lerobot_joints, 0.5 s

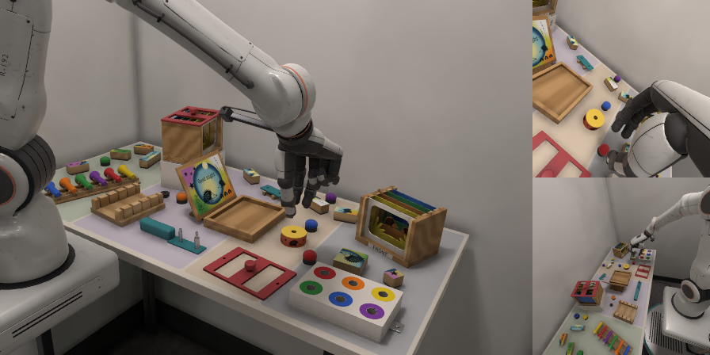R joints 57 7 117 35 55 -109, 442 -343 153, 4 0 -100, 100 8 4, 32, tips 21 40 176, 34 93 178, 9 93 178, -14 57 94, -30 55 84. Torso joints 472. Base. Camera -362 -746 581, 79 47 -39, 53 -85 5
{"j1.pos": 57.2, "j2.pos": 7.3, "j3.pos": 117.0, "j4.pos": 35.2, "j5.pos": 54.6, "j6.pos": -109.0, "grip.pos": 23, "thumb_x.pos": 21.0, "thumb_y.pos": 40.2, "thumb_z.pos": 176.4, "index_x.pos": 34.0, "index_y.pos": 93.1, "index_z.pos": 178.0, "middle_x.pos": 9.1, "middle_y.pos": 93.3, "middle_z.pos": 177.8, "ring_x.pos": -13.8, "ring_y.pos": 57.2, "ring_z.pos": 94.0, "little_x.pos": -30.0, "little_y.pos": 55.5, "little_z.pos": 84.1, "t1.pos": 471.6, "forward.pos": 0.0, "left.pos": 0.0, "turn_left.pos": 0.0}

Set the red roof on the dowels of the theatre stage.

{"j1.pos": 61.2, "j2.pos": 4.6, "j3.pos": 129.2, "j4.pos": 35.0, "j5.pos": 58.0, "j6.pos": -126.8, "grip.pos": 23, "thumb_x.pos": 21.1, "thumb_y.pos": 40.0, "thumb_z.pos": 176.4, "index_x.pos": 33.8, "index_y.pos": 92.5, "index_z.pos": 178.0, "middle_x.pos": 9.1, "middle_y.pos": 93.3, "middle_z.pos": 177.8, "ring_x.pos": -13.9, "ring_y.pos": 57.2, "ring_z.pos": 94.0, "little_x.pos": -29.8, "little_y.pos": 55.5, "little_z.pos": 84.6, "t1.pos": 471.6, "forward.pos": -0.1, "left.pos": 0.0, "turn_left.pos": 0.0}
